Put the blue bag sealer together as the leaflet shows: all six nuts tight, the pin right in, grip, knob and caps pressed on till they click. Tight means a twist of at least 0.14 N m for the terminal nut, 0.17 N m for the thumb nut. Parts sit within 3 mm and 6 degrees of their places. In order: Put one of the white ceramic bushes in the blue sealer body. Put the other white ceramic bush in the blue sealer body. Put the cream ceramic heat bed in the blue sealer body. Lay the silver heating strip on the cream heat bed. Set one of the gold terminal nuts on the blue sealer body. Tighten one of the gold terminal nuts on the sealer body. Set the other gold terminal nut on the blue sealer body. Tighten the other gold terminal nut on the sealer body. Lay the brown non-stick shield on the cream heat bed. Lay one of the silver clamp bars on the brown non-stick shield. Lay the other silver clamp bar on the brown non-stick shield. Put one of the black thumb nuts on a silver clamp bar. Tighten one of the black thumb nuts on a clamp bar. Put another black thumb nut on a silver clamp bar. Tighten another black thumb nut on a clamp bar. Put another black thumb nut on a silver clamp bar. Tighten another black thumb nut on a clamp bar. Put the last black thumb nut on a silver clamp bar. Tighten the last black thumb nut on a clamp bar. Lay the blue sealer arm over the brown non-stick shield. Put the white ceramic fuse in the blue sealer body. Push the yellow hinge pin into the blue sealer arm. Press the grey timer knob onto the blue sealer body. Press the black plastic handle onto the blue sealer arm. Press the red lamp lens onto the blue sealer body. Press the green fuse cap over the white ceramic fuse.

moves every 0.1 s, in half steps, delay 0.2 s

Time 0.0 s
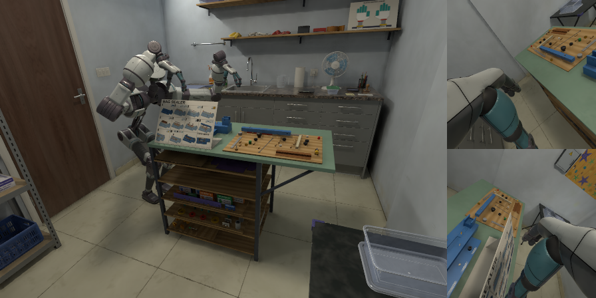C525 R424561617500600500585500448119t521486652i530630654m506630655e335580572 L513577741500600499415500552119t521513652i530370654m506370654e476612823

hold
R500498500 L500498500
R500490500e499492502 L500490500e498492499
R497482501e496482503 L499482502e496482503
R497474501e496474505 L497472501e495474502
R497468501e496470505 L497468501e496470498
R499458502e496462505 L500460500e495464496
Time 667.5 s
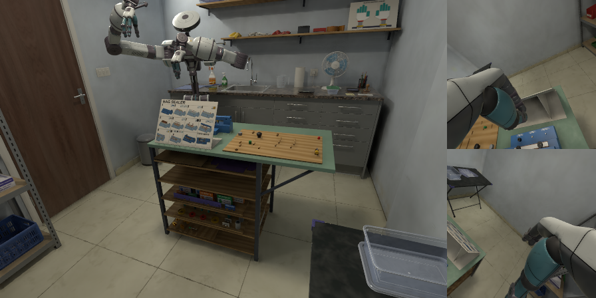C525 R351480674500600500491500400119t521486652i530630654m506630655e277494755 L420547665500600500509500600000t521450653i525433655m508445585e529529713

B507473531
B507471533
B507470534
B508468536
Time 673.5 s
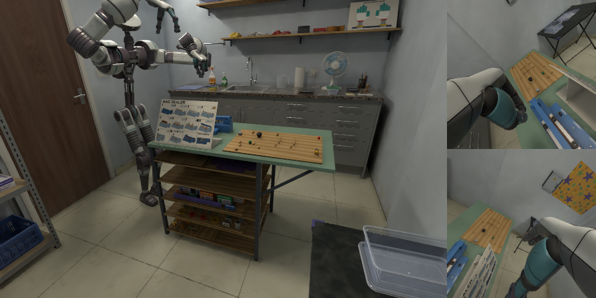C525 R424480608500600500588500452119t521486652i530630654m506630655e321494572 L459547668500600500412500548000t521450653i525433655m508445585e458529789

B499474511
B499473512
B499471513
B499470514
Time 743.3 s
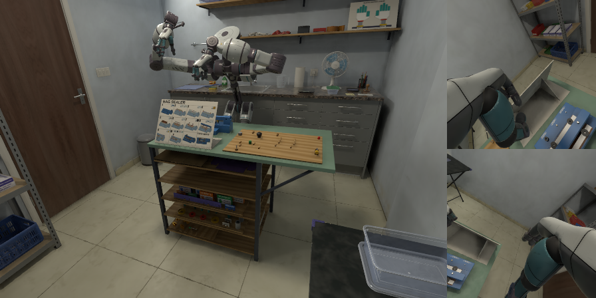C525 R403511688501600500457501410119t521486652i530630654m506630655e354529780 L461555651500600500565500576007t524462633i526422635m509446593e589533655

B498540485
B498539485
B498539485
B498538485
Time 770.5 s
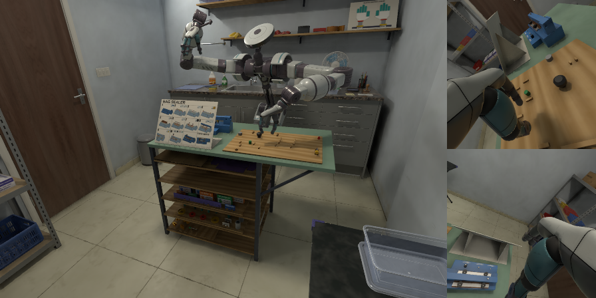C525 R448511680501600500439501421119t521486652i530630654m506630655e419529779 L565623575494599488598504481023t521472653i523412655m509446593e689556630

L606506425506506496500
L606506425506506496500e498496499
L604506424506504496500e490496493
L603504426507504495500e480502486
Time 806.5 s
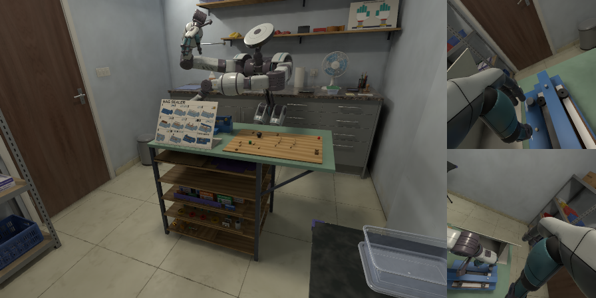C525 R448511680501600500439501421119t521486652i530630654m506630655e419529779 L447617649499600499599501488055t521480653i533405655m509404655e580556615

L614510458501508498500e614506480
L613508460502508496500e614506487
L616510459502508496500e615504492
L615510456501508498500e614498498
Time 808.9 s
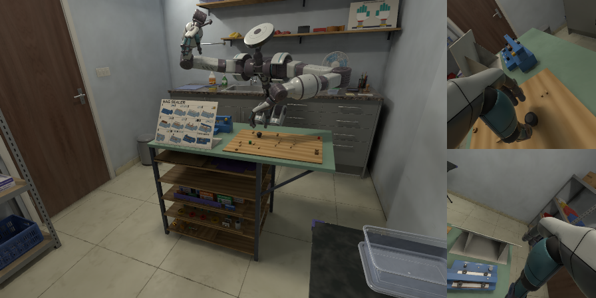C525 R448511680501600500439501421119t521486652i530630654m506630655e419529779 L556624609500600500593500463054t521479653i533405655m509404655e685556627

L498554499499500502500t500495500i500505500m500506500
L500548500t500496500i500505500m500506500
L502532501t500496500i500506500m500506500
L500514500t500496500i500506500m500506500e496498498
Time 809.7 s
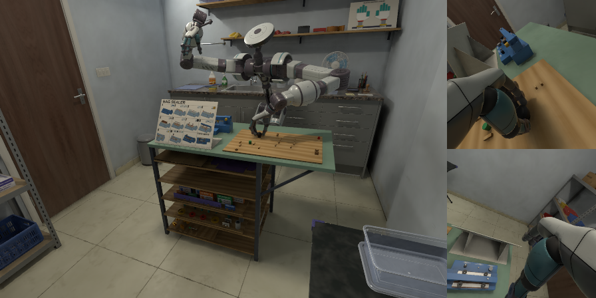C525 R448511680501600500439501421119t521486652i530630654m506630655e419528779 L556637609500600500593500463030t522469654i533418655m509418656e684559626

Lt501488497i499503498m500506497
Lt501485497i499504499m500507498
Li499505499
L500496500
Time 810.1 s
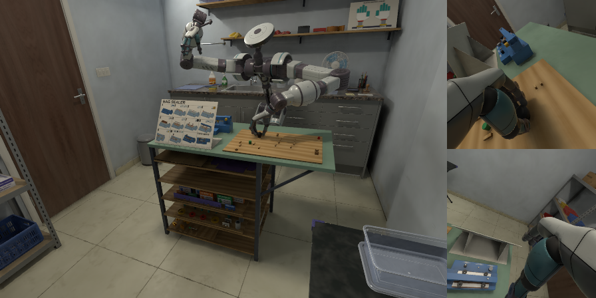C525 R448511680501600500439501421119t521486652i530630654m506630655e419529779 L556637609500600500593500463028t522468653i533420655m509419655e684559626

L500478500t501488497
L498456499
L491426505
L481406511
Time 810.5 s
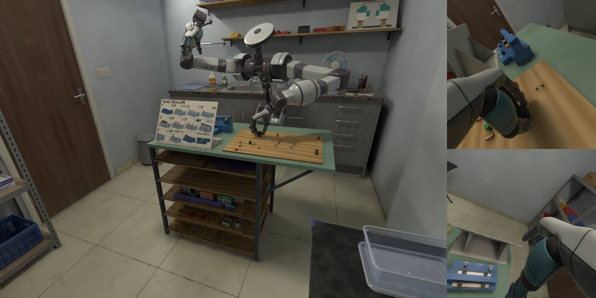C525 R448511680501600500439501421119t521486652i530630654m506630655e419529779 L556634609500600500593500463028t522467653i533420655m509419655e684558627

L455402523t500487497i499506498m500508497e473476482
L429414536t500486497i499507498e451478469
L407438548t500487497i499506498e434486461
L396464554t500488498i500505499m499507498e417494457
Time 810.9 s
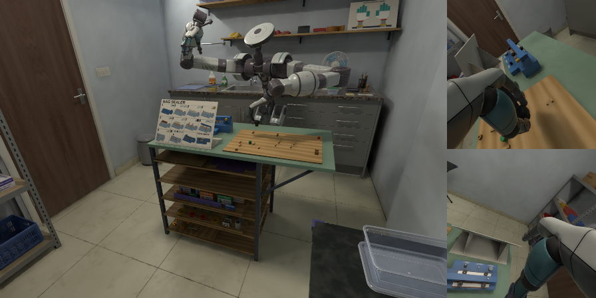C525 R448511680500600500439501421119t521486652i530630654m506630655e419528779 L549615613499600500593500463027t522467653i533420655m509419655e683555625

L389480557e408496457
L389488559t500488497e400496460
L390490562t500486496i499506498m500508497e397498465
L390490562t501484496i499507498m500509497e392496469
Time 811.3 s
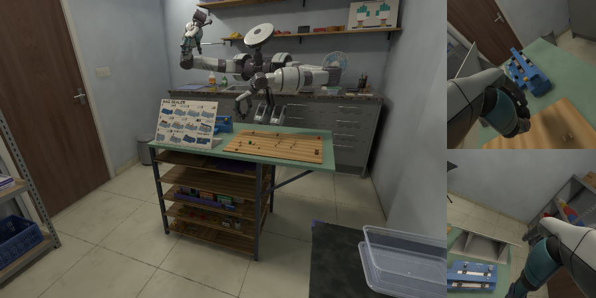C525 R448511680501600500439501421119t521486652i530630654m506630655e419529779 L527608624500600500593500463028t522467654i534420655m508419655e665552616

L388492561t501483496e392494474
L389492559e383494480
L387490558e382492487
L389490559i498507498e381492493
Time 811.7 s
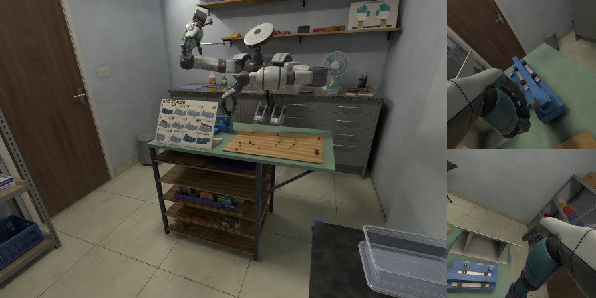C525 R448511680501600500439501421119t521486652i530630654m506630655e419529779 L504606637501600500593499463027t522467653i534420654m509419655e641551610

L388492561e380494499
L389490559e384494505
L389490559e380492512
L389490559e384492519
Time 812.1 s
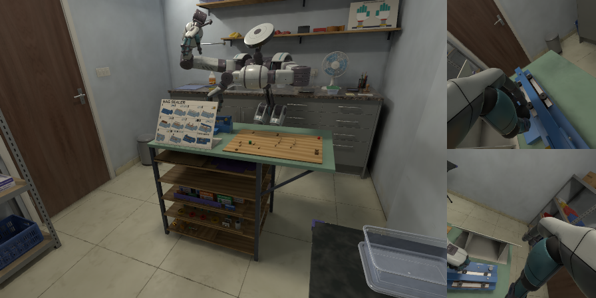C525 R448511680501600501439501421119t521486652i530630654m506630655e419529779 L480604650501600500593499463027t522467653i533420654m509419655e615549608

L389492559e385494526
L389492557e387492531
L399500555e399498533
L415508545e415504532
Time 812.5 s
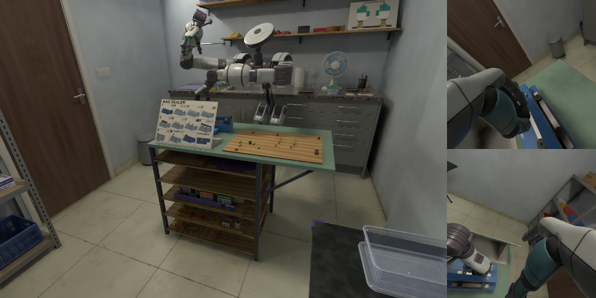C525 R448511680501600500439501421119t521486652i530630654m506630655e419528779 L456601663501600500593499463027t522467653i533420654m509419655e589547612

L447520525e452510521
L480532508
L497522496
L502508496t500486497i499506498m500508497
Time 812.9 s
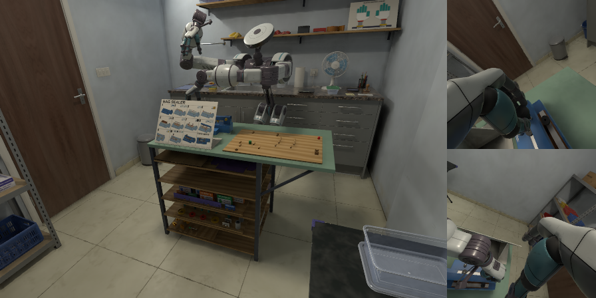C525 R448511680501600500439501421119t521486652i530630654m506630655e419529779 L441604671501600500593499463027t522467653i533420654m509419655e570547619

Lt500489497i500505498m500507497
L499500502501500503500
Lt500488497i499505499
hold
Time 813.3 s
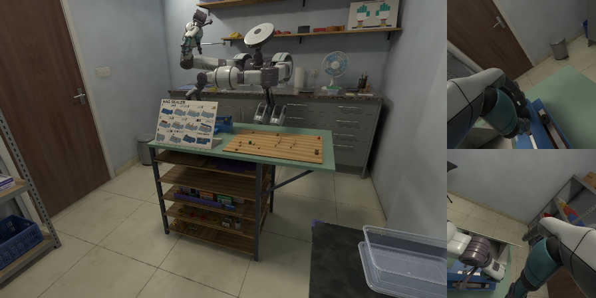C525 R448511680501600500439501421119t521486652i530630654m506630655e419529779 L441606671500600500593500463027t522467653i534420654m509419655e570549619

hold
L499502502
L499504506
L499508506
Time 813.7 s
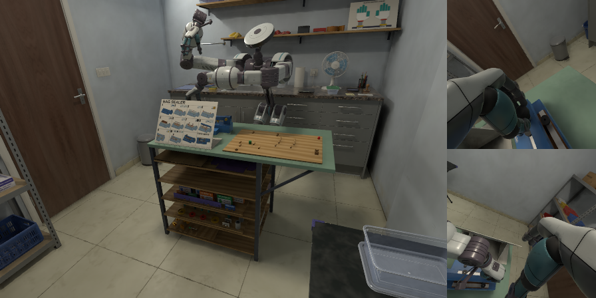C525 R448511680501600500439501421119t521486652i530630654m506630655e419529779 L441606671499600500593501463028t522468653i533420654m509419655e571550619

L501510503
L500510500
L500510500
L500510500
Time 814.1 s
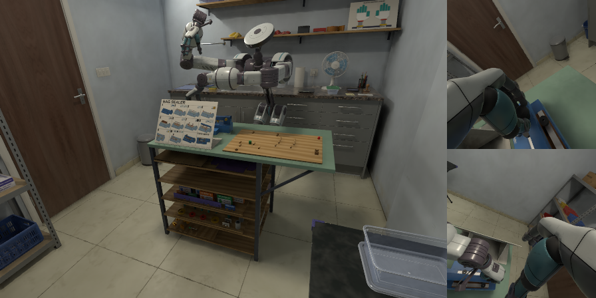C525 R448511680501600500439501421119t521486652i530630654m506630655e419529779 L441608672499600500593501463028t522468653i533420654m509419655e570551619

L500510500
L500514500t500486497i499506499m500507498
L500518500t501484496i499507498m500508497
L498500499t501483496m500509497
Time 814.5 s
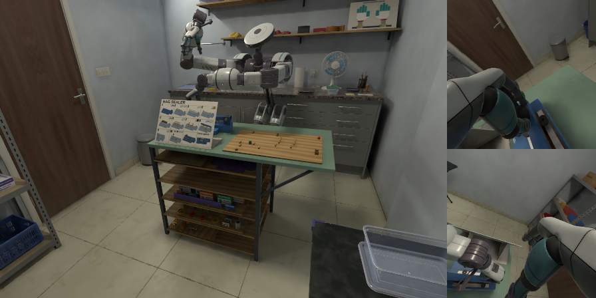C525 R448511680501600500439501421119t521486652i530630654m506630655e419529779 L441609672499600500593501463027t522467653i533420654m509419654e570551619

hold
L498496499
hold
L502500501
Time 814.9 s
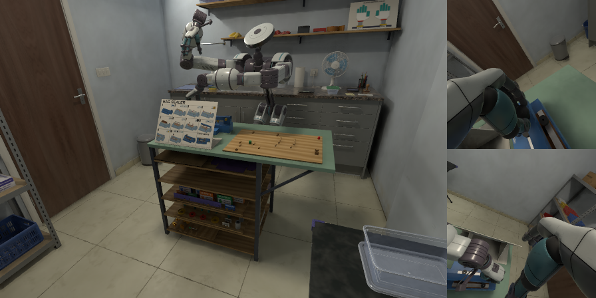C525 R448511680501600500439501421119t521486652i530630654m506630655e419529779 L441609672499600500593501463027t522467653i533420654m509419654e570552619

hold
Lt501485497i499506499m500508498
L500504500t501488497i499505499m500506498
L500506500
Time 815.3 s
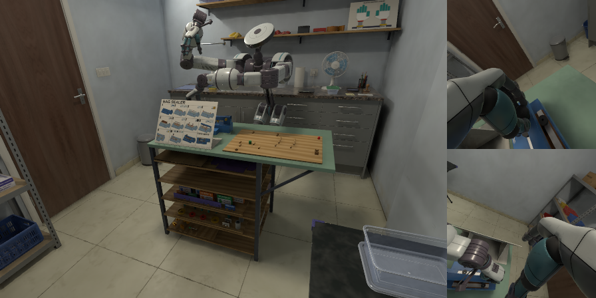C525 R448511680501600500439501421119t521486652i530630654m506630655e419529779 L441609672499600500593501463027t522467653i533420654m509419655e570552619

L500508500
L500506500
L500504500
L500506500
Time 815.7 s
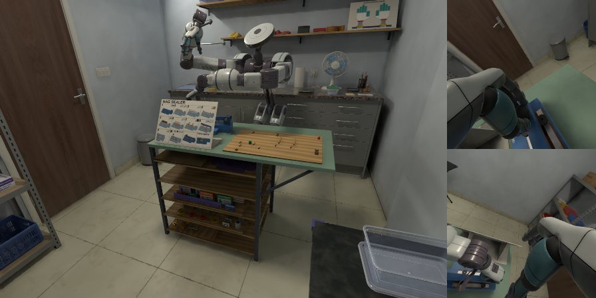C525 R448511680501600500439501421119t521486652i530630654m506630655e419529779 L441610672499600500593501463028t522468653i533420655m509419655e570552619

L500508500
L500508500
L500508500
Lt501486497i499506498m500507498
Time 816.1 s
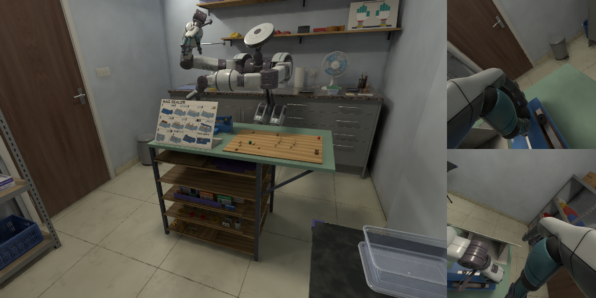C525 R448511680501600500439501421119t521486652i530630654m506630655e419529779 L441611672499600500593501463028t522468653i533420655m509419655e570553619

L499506502t501484497m499508498
L499508502t501482496i499507498
L500510500500500500500
hold
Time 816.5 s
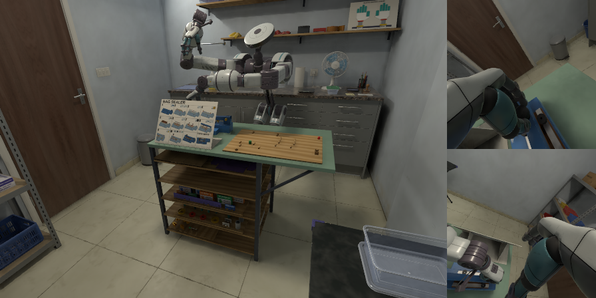C525 R448511680501600500439501421119t521486652i530630654m506630655e419529779 L441611672499600500593501463027t522468653i533421654m509420654e570554619

L500512500502500501500
L500514500
L500514500500500500500
L500516500
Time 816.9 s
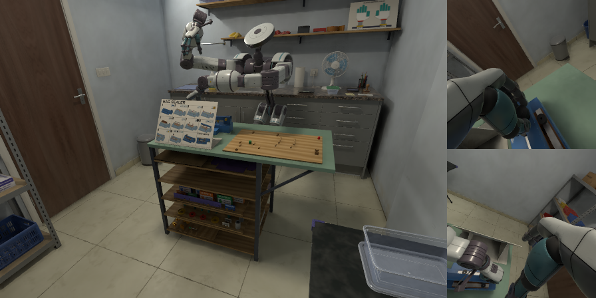C525 R448511680501600500439501421119t521486652i530630654m506630655e419529779 L441611672498600501593503463027t522468653i533421654m508420654e571554619

L500516500500500500500
hold
L498502499
hold
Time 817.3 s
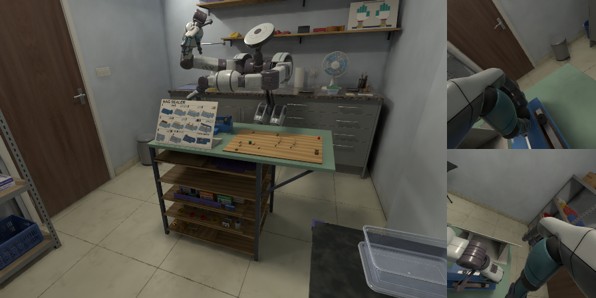C525 R448511680501600500439501421119t521486652i530630654m506630655e419529779 L441612672497600500593503463027t522468653i533421654m508420654e571554619

hold
hold
hold
hold
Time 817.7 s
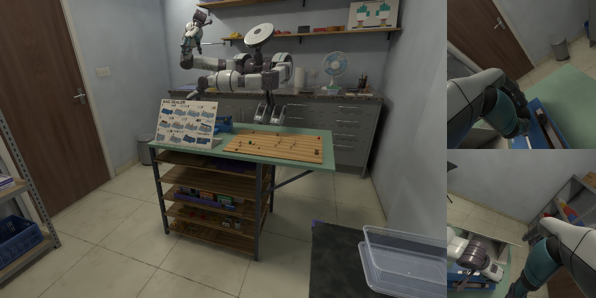C525 R448511680501600500439501421119t521486652i530630654m506630655e419529779 L441611672497600501593503463027t522468653i533421654m508420655e571554619

Lt501490498i500503499m500504499
Lt500499500i500501500m500501500
Lt500501500i500499500m500499500
hold
Lt500500499i500499500m500499500
Lt500501500i500498500m500499500
Lt500504500i500495500m500495500
